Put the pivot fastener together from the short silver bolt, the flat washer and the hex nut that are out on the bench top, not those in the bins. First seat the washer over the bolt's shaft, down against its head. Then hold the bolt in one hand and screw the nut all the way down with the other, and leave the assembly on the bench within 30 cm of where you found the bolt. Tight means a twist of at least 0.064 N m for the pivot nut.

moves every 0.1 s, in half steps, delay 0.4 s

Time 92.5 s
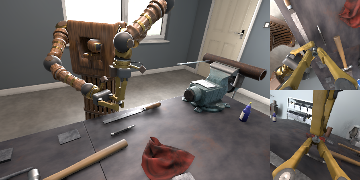C527 R491591387577498436436498423015e390574468 L489582389496600493534494406016e535491450

L503500503497576495500
L503500503497544497500
hold
hold
hold
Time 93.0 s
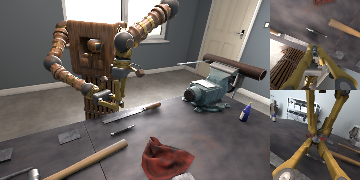C527 R491591387577498436436497423015e390574468 L489582389495600492461491408016e540496449

hold
L501498504500500500500
hold
hold
hold
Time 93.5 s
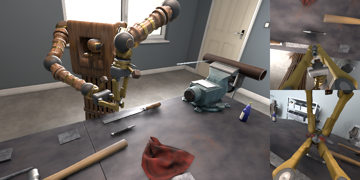C527 R491591387577498436436498423015e390574468 L490582389495600492444491418016e541497449

L501498504500500500500
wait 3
L501498504498498501511
L503498503498492501500
L505498503501482502500
L505498503501452504500
L505500503503420505500
L503500505504396507500
L502498506504384507500e451488480
